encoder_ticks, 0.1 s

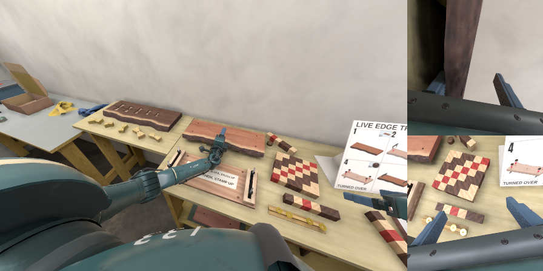R joints 5 37 16 115 -124 87 -17, 467 -354 172, 57 28 -77, 44 -90 -1, 110. L joints 36 13 -53 56 -71 -36 23, 691 147 63, 100 3 -5, 5 -2 100, 71. Torso joints 480. Base. Camera 108 32 575, 70 28 -66, 38 -93 0
2109,2472,2225,3361,639,3039,1852,110,2453,2195,1445,2681,1237,1634,2306,71,480,0,0,2048

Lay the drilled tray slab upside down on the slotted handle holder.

2107,2472,2228,3363,640,3039,1852,110,2452,2195,1447,2686,1242,1634,2298,31,480,0,0,2048
